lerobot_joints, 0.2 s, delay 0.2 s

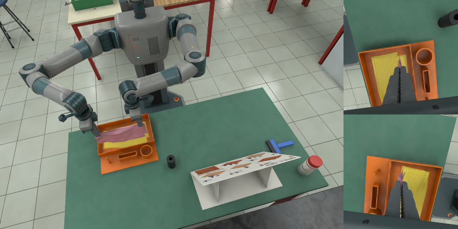R joints 103 55 -95 100 -82 94 -45, 600 -356 183, 0 0 -100, -100 0 0, 3. L joints 98 -2 -88 75 -83 94 -12, 599 -133 183, 0 0 -100, 100 0 0, 2. Torso joints 638. Base. Camera 1221 -53 1096, -57 8 -82, 23 97 -6
{"right_j1.pos": 103.5, "right_j2.pos": 54.6, "right_j3.pos": -95.2, "right_j4.pos": 100.1, "right_j5.pos": -81.5, "right_j6.pos": 94.3, "right_j7.pos": -44.8, "right_grip.pos": 3, "left_j1.pos": 98.2, "left_j2.pos": -2.3, "left_j3.pos": -87.6, "left_j4.pos": 75.1, "left_j5.pos": -82.9, "left_j6.pos": 94.1, "left_j7.pos": -12.0, "left_grip.pos": 2, "t1.pos": 638.1, "forward.pos": 0.0, "left.pos": 0.0, "turn_left.pos": 0.0}

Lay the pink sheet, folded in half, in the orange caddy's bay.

{"right_j1.pos": 98.2, "right_j2.pos": 55.1, "right_j3.pos": -96.2, "right_j4.pos": 100.7, "right_j5.pos": -86.2, "right_j6.pos": 88.5, "right_j7.pos": -45.4, "right_grip.pos": 0, "left_j1.pos": 94.3, "left_j2.pos": -2.2, "left_j3.pos": -90.5, "left_j4.pos": 75.4, "left_j5.pos": -86.9, "left_j6.pos": 90.3, "left_j7.pos": -12.2, "left_grip.pos": 0, "t1.pos": 638.1, "forward.pos": 0.0, "left.pos": 0.0, "turn_left.pos": 0.0}
